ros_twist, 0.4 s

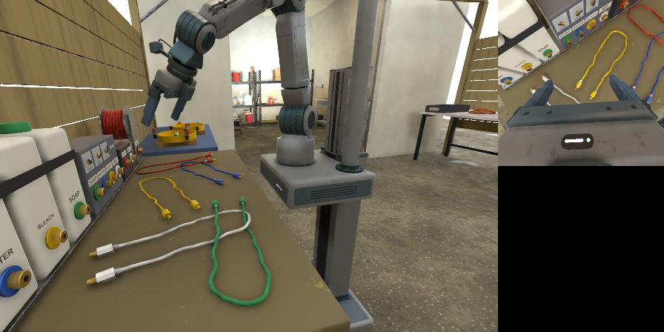R 507 158 289, 48 -25 -84, -47 -88 0, 110. Base. Camera 410 800 350, -19 -93 -32, -98 21 -3

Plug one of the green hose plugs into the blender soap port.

twist: {linear: {x: 0.000, y: 0.000, z: -0.078}, angular: {x: 0.00, y: 0.00, z: 0.00}}
gripper: {position: 0.110}
cmd_vel: {linear: {x: 0.000, y: 0.000}, angular: {z: 0.000}}
